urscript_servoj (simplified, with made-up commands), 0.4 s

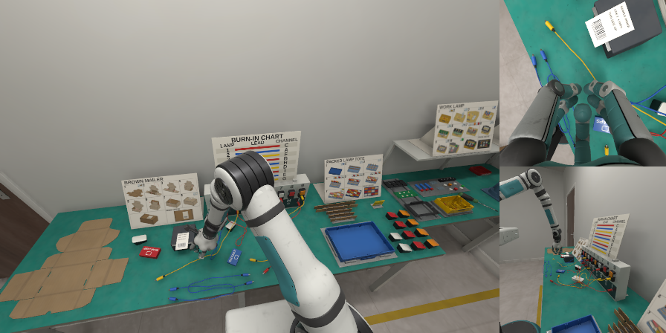R joints -31 45 113 65 19 46, 475 332 149, 5 37 -93, 22 -91 -35, 20, tips 0 -17 147, 16 -5 147, 9 13 147, 12 -17 93, -15 -5 146. Torso joints 834. Base. Camera 26 175 1010, 76 -12 -64, -16 -99 0
servoj([-0.5327, 0.7847, 1.9688, 1.1377, 0.3329, 0.8091])
rq_move(223)
set_thumb([0.000, -0.017, 0.147])
set_index([0.016, -0.005, 0.147])
set_middle([0.009, 0.013, 0.147])
set_ring([0.012, -0.017, 0.093])
set_little([-0.015, -0.005, 0.146])
set_torso([0.834])
set_base([0.000, 0.000, 0.0000])

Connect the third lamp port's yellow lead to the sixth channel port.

servoj([-0.5277, 0.9503, 1.8166, 1.4559, 0.6847, 0.1226])
rq_move(224)
set_thumb([0.000, -0.017, 0.146])
set_ring([0.013, -0.017, 0.093])
set_base([0.000, 0.000, -0.0001])
